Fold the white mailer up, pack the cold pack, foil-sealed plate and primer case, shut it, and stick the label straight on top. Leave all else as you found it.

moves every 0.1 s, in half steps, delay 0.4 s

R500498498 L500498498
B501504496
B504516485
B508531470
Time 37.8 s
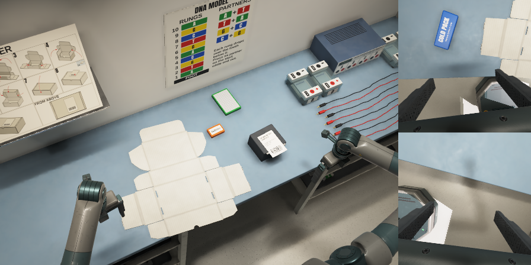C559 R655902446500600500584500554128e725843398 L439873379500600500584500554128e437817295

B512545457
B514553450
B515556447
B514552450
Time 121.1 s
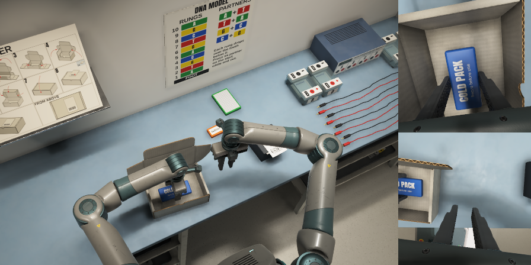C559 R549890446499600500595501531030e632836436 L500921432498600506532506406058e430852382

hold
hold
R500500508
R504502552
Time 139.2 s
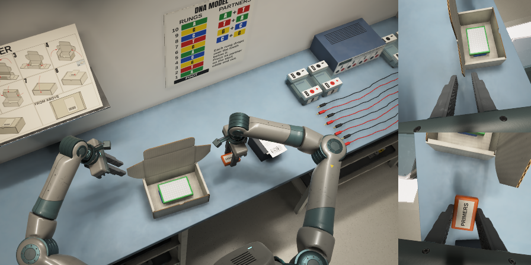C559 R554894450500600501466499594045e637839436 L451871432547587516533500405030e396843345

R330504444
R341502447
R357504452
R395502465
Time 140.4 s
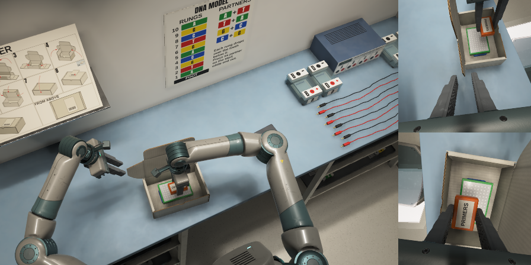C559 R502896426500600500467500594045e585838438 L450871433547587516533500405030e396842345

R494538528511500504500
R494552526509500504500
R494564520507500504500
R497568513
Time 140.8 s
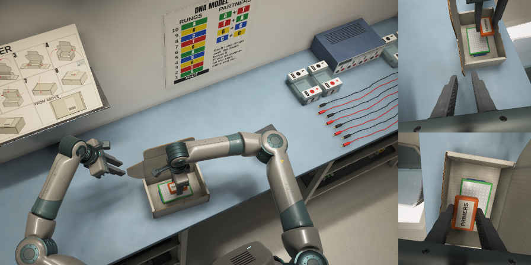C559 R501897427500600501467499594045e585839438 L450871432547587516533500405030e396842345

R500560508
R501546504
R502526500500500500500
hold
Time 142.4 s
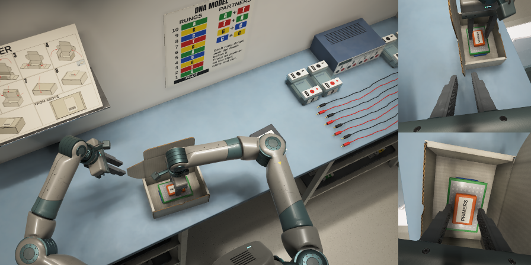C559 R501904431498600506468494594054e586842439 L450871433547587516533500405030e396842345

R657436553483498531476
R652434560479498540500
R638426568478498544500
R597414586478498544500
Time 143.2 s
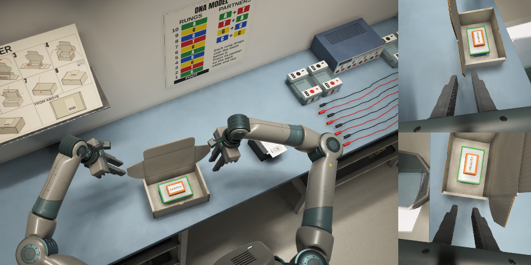C559 R541875444470595492468497595030e640839435 L450871432547587516533500406030e396842345

R484518537
hold
R498500500
hold
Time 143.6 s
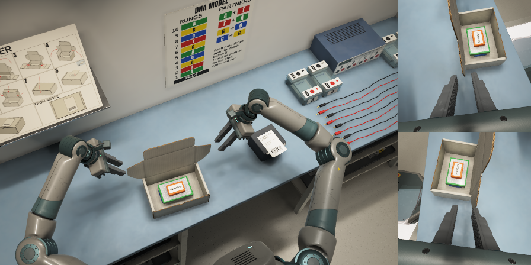C559 R540870461454587483467500594030e641842434 L450871433547587516533500406030e396842344

hold
hold
hold
R499498496
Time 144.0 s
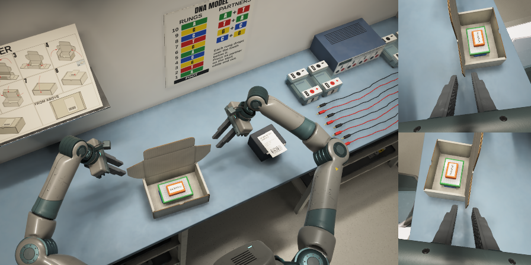C559 R539871463453587484467500594030e640843435 L450871432547587516533500405030e396841344

hold
hold
hold
hold
R500498500 L500498500
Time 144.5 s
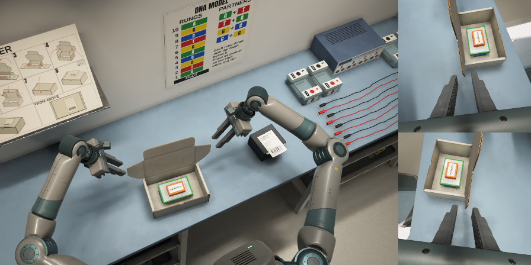C559 R539871463453587484467500594030e640843435 L450871433547587516533500405030e396841344

R499498504 L499498504 B497500500
R496498511 L498498509 B494500500
R495498514 L495496515 B491500500
R494496520 L494496520 B489500500
R492498527 L492498527 B487500500
R491500531 L489498531 B486500500
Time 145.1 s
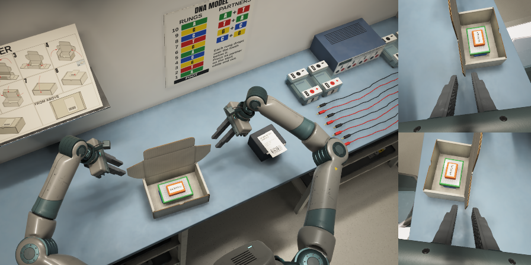C559 R539871463453587484467500594030e640843434 L450871433547587516533500405030e397841344

R488498534 L488498534 B485500500
R488498534 L488498534 B485499500
R488498534 L489498533 B485499499
R489498531 L491498533 B486500499
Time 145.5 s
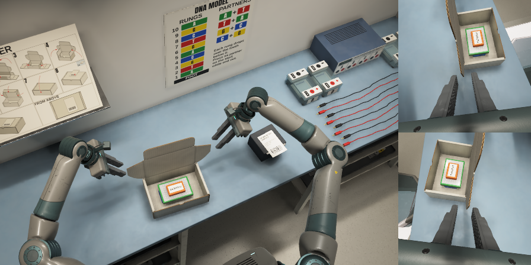C559 R539871462453587484467500594030e638843430 L451871432547587516533500405030e400841342

R493500530 L491498531 B488500500
R492498525 L492498525 B490500500
R493498520 L492500518 B493500500
R497498513 L496500511 B495500500
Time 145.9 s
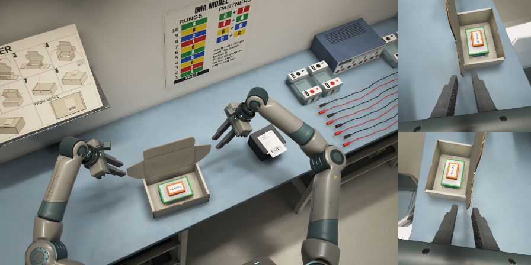C559 R539871462453587484467500594030e635842425 L451871432547587516532500405030e405841342

L498498507
L500498502
hold
hold
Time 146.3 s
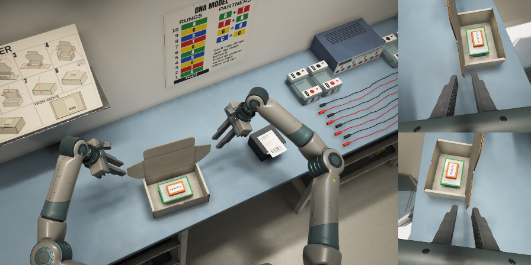C559 R539871462453587484467500594030e633842423 L450871432547587516532500405030e408840341

hold
R487522491 L516522498
R474546488 L529546501
R466560486 L536560506
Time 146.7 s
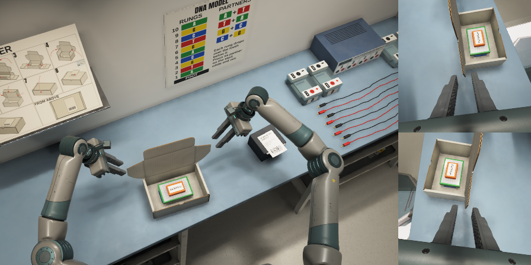C559 R539871463453587484467500594030e633842423 L450871433547587516533500405030e408840342

R468556487498500500492 L533556509500500500492
R479536491 L522536505
R490518492500500502478 L513518501500500500472
R499504494500502502500 L505504497500498500500
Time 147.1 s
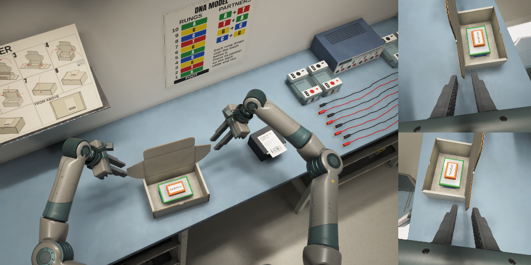C559 R536877461453587484467500594030e632845423 L454877433547587516533500405030e408844342

R502498493500506500500 L505498495500494500500
R504496489500518500500 L505496488500484500500
R506492482500530500500 L508492484500470500500
R507492470502552501500 L514492472502448500500e466500444
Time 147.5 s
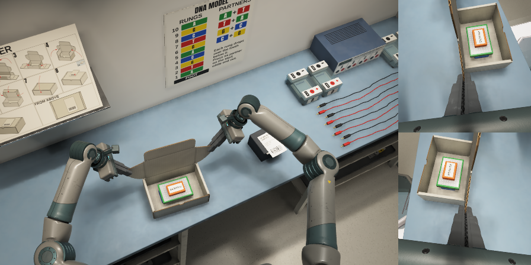C559 R533881461453587484468500595002e631848423 L456881434547587516533500406002e409846342

R507492459502568501500 L521492466504430499500
R503496452503582503500 L528496462506418501500
R497498451503588503500 L534498463506412499500
R489502455503590505500 L537502473506410499500
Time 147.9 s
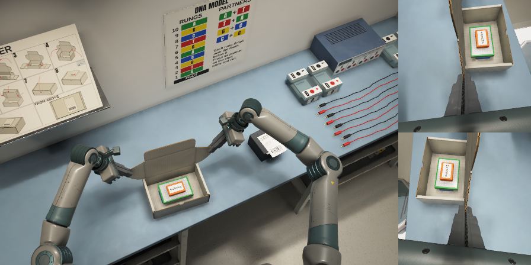C559 R534881459451587492482499598002e637848422 L457881432544587524546500411002e405846337

R483504463506590507500 L539504482508410498500
R475506471506592509500 L540506495510410498500
R466506477507594511500 L542506502512408497500
R459506485509592512500 L540506513515408494500
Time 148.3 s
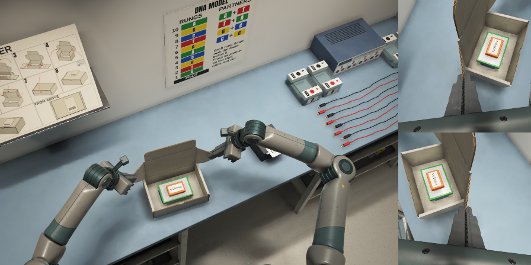C559 R533881451451585518530497595002e646848419 L462881427527585545582504443002e400845327

R457506492510590516500 L540508521519410493500
R458510498514578517500 L535510525523420494500
R464514503519566520500 L529514526528434497500
R474524504530544522500 L517522521538456503500
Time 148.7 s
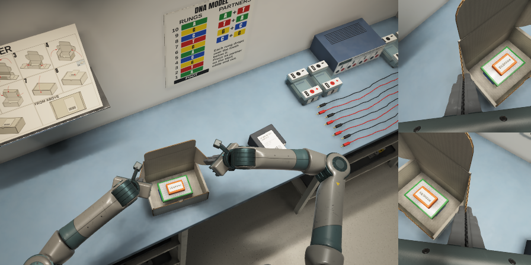C559 R529882447464582545574496567002e635847422 L468882426501582557600504492002e404845334

R486532503542524523500 L509532512547476509500
R495542503555508522500 L503542505555490516500
R500548502560502520500e508578490 L500548502560498520500
R501550504560500520500e509586486 L499550504561500522500
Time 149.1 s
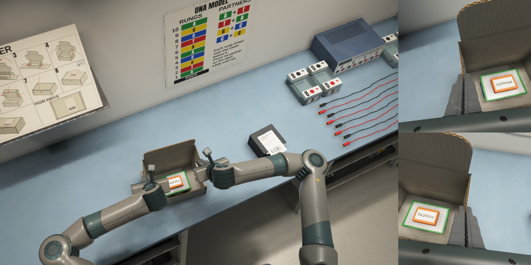C559 R522885448478573564594500533002e618850425 L473885431478573565595500532002e413848348

R501548506558498519500e510594481 L497550505557502521500e505606470
R501536504544498514500 L497538503543502516500
L498522500525502510500
hold
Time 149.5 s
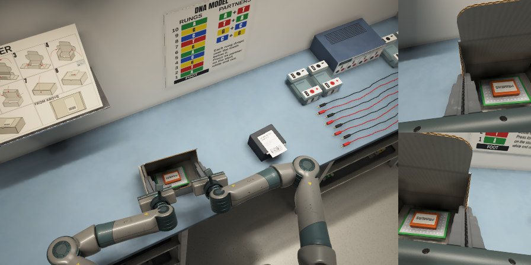C559 R521892449473546584595502530002e618862424 L473892432470546583594498535002e414863347

R501498498
hold
hold
hold
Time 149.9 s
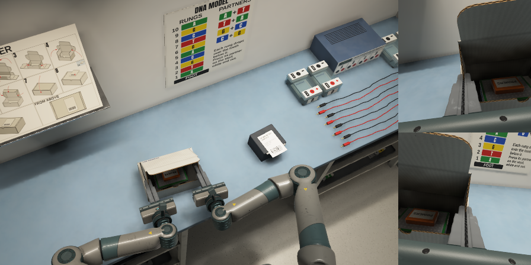C559 R521897449469528591595501532002e619872421 L472897432468528591594499534002e414873343

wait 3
R501496498 L502498493500500500520
L505496485
L509492467
R502496500502500501500 L507482451499502502500
L480458451485516516500
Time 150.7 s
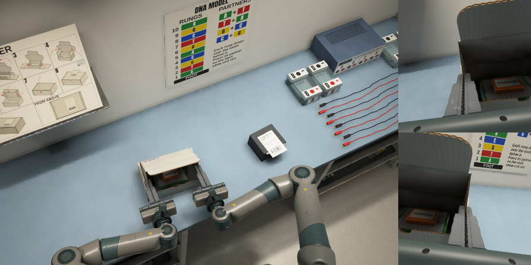C559 R521898449470528591595501531002e619872421 L472897432468528591594499533004e414873343

L452432462468532530500
L435404478454544542500e408352399
L438386490447552546500e424338399
Re500500500 L457372500446554548500e450332421
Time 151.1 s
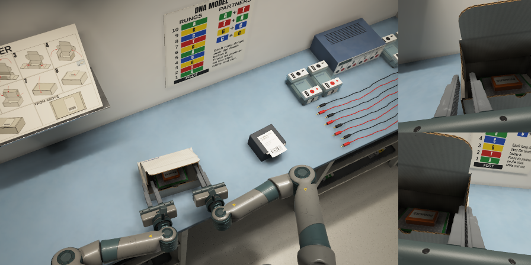C559 R522897449470528591595501531002e619872421 L473897428468528591594499533022e414874342

L487362515446556548500e486328466
L521360528446558548535
L571378547444558548500
L618406564442560549500
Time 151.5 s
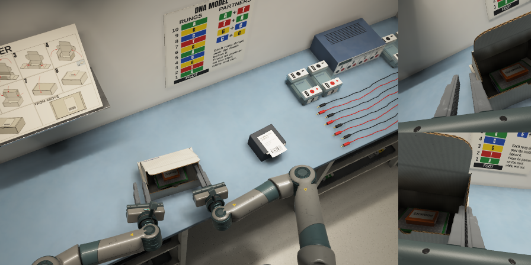C559 R522897449470528591595501531002e620872421 L464884424480542588597523511022e401854329

L655450574440560551500
L672486576440560551500e674402676
L665524571443558553500
R501498498 L643550566446556550500
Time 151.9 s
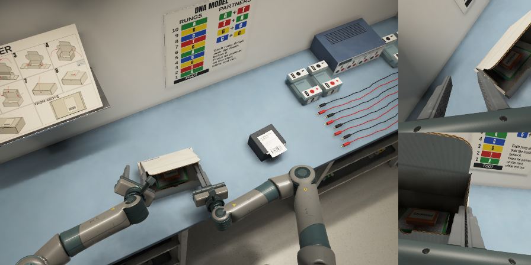C559 R521897449470528591595501531002e620872421 L467861430492566575581548466057e406821333

L606560538458544539500
L566550503
L533544474492512510500
L515546459499504502500
